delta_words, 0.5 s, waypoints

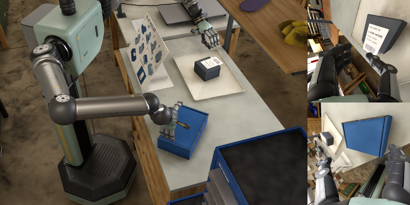R 83 1006 868, 27 79 55, -35 62 -70, 126, tips 0 -80 142, 23 78 144, 0 78 144, -23 78 145. L 333 1043 1484, 43 68 -60, -40 74 54, 36, tips 0 28 145, 23 -26 147, 0 -26 146, -23 -26 147. Base. Camera 1225, 0 72 70, 100 1 0

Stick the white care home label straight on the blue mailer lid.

R right 0 tipaway 0t500507503i500491502m500491502r500492502 L right 20 down 66 away 60 tipnear 5 tipright 4 close 1t500500500i500500500m500501501r500500500 B500500500
